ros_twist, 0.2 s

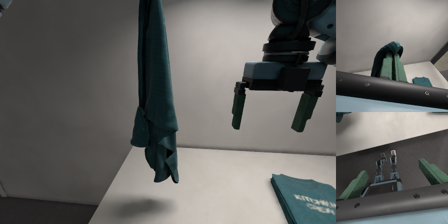R 399 -166 1356, 0 0 -100, 0 -100 0, 110. L 580 106 1670, 89 -37 -27, -39 -92 0, 4. Base. Head 6 20. Camera 110 9 1480, 93 9 -34, 10 -99 0

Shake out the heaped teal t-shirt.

right_twist: {linear: {x: 0.000, y: 0.000, z: 0.000}, angular: {x: 0.00, y: 0.00, z: 0.00}}
right_gripper: {position: 0.110}
left_twist: {linear: {x: -0.001, y: -0.030, z: -0.197}, angular: {x: 0.00, y: 0.00, z: 0.00}}
left_gripper: {position: 0.000}
cmd_vel: {linear: {x: 0.000, y: 0.000}, angular: {z: 0.00}}
head: {pan: 0.00, tilt: 0.00}
